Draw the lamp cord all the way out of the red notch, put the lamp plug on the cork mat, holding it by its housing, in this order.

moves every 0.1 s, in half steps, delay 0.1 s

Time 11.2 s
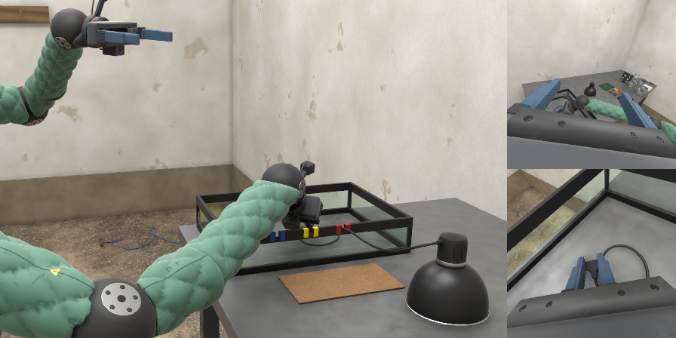C515 R529614558528567569593500463022e451591411 L449508549591507459458502409110e333559662

hold
R498478498
R500454498
R500426496
R498408494
R498396494502500500500
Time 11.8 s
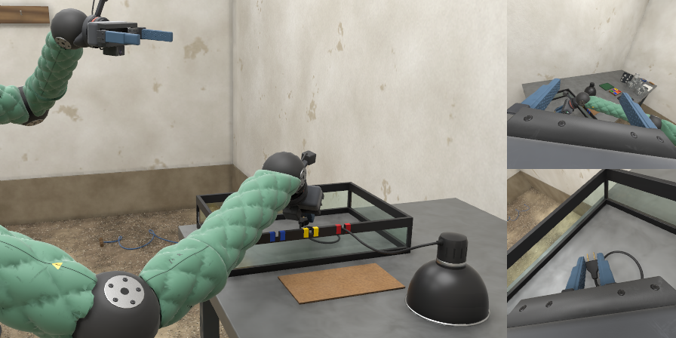C515 R529604558528567569593500463022e453586410 L449508549591507459458502409110e333559662

R500388496504502500500
R500386496504502500500
R500386496504502498500
R500384492504504498500
R500384490506504498500
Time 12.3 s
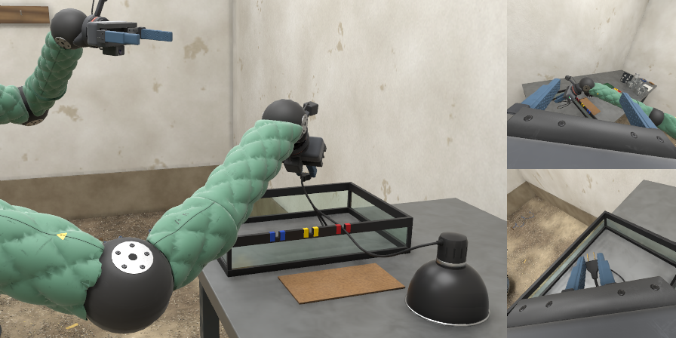C515 R530576557529565570592500461022e458573410 L449508549591507459458502409110e333559662

R502386486506502498500
R502388482506502498500
R504388476504504498500
R504392470504504498500
R506394460506502498500
